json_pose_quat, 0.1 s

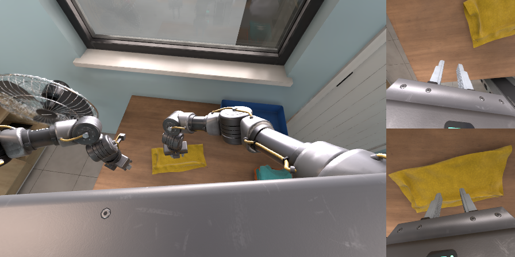R 393 65 59, 0 0 -100, 6 -100 0, 43. L 329 299 141, -1 -1 -100, -50 -87 1, 31. Base. Camera 115 -3 855, 48 -3 -88, -6 -100 0
{"right": {"position": [0.393, 0.065, 0.059], "rotation": [0.001, -0.999, -0.032, 0.000], "gripper": 0.043}, "left": {"position": [0.329, 0.299, 0.141], "rotation": [0.004, 0.966, -0.259, -0.003], "gripper": 0.031}, "base": [0.000, 0.000, 0.000]}

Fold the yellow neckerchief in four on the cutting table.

{"right": {"position": [0.394, 0.064, 0.057]}}
